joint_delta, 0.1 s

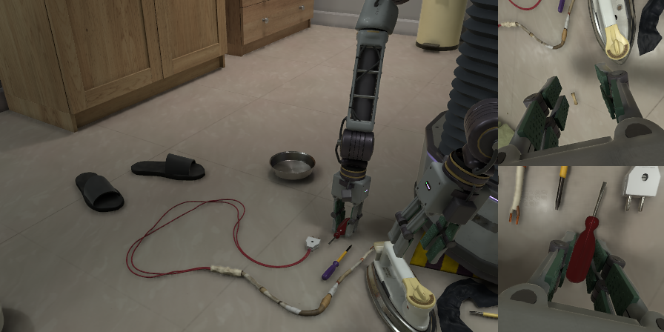R joints 36 22 -110 43 66 -23 23, 401 -256 22, 8 3 -100, 40 -92 0, 25. L joints 36 28 -71 76 49 -52 -71, 554 85 261, 19 -25 -95, -87 41 -28, 50. Torso joints 18. Camera 1084 489 756, -41 -77 -49, -88 48 -2

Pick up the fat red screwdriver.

R499500500499499500501494 L500500500500500500500499
